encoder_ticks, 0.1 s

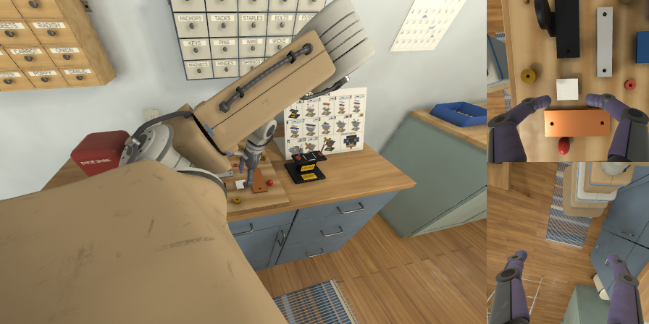R joints 134 26 -94 120 -83 41 94, 295 -182 255, 0 0 -100, 0 100 0, 126, tips 0 -74 146, 0 74 147. L joints 119 -3 129 122 36 19 53, 229 461 47, -25 6 -97, 24 97 0, 48, tips 0 33 130, 0 -32 131. Torso joints 540. Base. Head 65 42. Camera 54 76 521, 31 67 -67, 91 -42 0
3570,2349,977,3411,1099,2513,3122,126,0,-74,146,0,74,147,3403,2014,3517,3431,2456,2266,2652,48,0,33,130,0,-32,131,540,0,0,2048,2787,2527

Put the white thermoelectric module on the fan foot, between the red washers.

3571,2349,977,3411,1098,2513,3122,126,0,-74,146,0,74,147,3363,2026,3526,3429,2459,2223,2652,48,0,33,130,0,-32,131,539,0,0,2048,2787,2527
